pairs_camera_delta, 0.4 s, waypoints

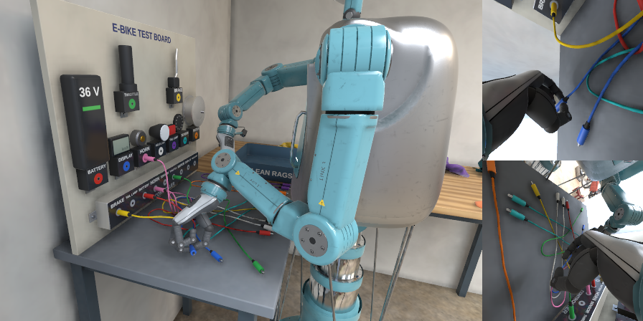R -81 48 962, -44 84 31, 29 46 -84, 12, tips 17 28 106, 18 66 108, 6 43 74. L -113 217 644, 11 99 -7, 93 -8 37, 0, tips 17 -36 105, 19 -58 108, 6 -43 67. Base. Camera 429, 4 -95 -30

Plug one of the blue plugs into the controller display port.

R: position x=+0 y=+1 z=+1 rotation rx=-0.1 ry=+0.3 rz=+0.2 grip=+1 thumb thumb_x=+0 thumb_y=+0 thumb_z=+0 index index_x=-1 index_y=+0 index_z=+0 middle middle_x=+0 middle_y=+1 middle_z=+1 | L: position x=-8 y=-63 z=+32 rotation rx=+0.5 ry=+15.4 rz=+5.0 thumb thumb_x=+2 thumb_y=-9 thumb_z=-4 index index_x=+2 index_y=+11 index_z=-6 middle middle_x=+0 middle_y=-1 middle_z=-4 | base forward=+1 left=+0 turn_left=+0.0
